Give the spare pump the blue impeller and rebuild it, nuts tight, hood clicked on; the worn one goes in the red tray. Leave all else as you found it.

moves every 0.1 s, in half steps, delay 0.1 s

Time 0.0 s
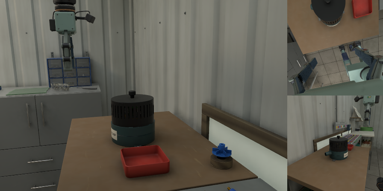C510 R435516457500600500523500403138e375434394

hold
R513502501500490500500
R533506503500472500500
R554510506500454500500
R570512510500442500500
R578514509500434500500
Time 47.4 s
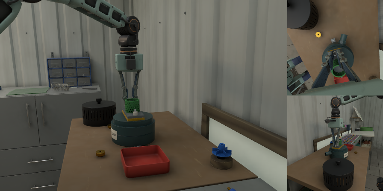C510 R485549475500600500598500521015e423457417

R496436499
R492432500
R476456497
R459492495
R439524493
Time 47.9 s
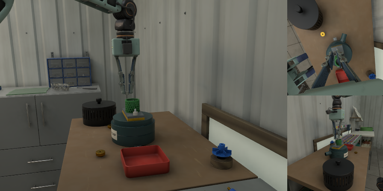C510 R480537474500600500598500521015e417452414

R423544489500498500500
R416556485
R420560487
R433572490
R449582494499498501500
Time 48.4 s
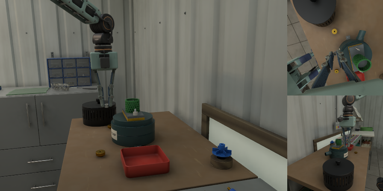C510 R459552471501600500598499522015e407445411

R467586494
R481578497
R490564499
R494550500
R499538499
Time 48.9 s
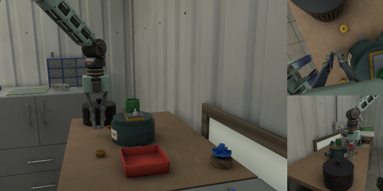C510 R454571471500600500597500523015e411449415

R500528500
R500520500
R500516500500498500500
hold
hold
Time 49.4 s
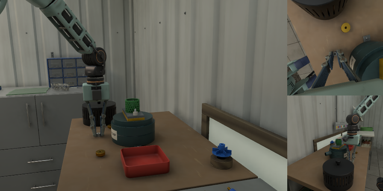C510 R454576471500600500597500524015e414450416

R500500500
hold
hold
hold
R500500500500500500515
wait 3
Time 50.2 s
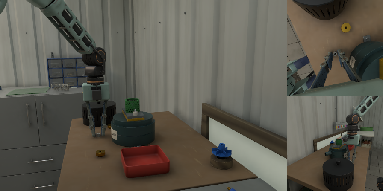C510 R454576471500600500597500524030e413450416

hold
R500482500
R501456499
R506426497
R511404494500502500500
